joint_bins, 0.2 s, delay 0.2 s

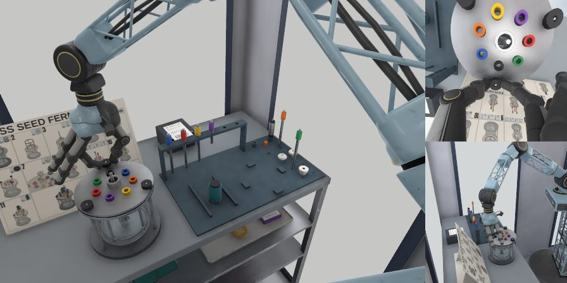R joints -10 56 45 85 -42 57 -51, 656 481 197, -2 3 -100, -45 89 4, 19, tips 0 -23 175, 30 120 160, 0 20 177, -30 122 160. Torso joints 646. Camera 2 285 690, 81 -12 -58, -16 -99 -1

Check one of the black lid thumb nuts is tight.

128 128 128 128 128 128 128 6 128 128 128 128 124 130 128 128 128 128 126 130 128
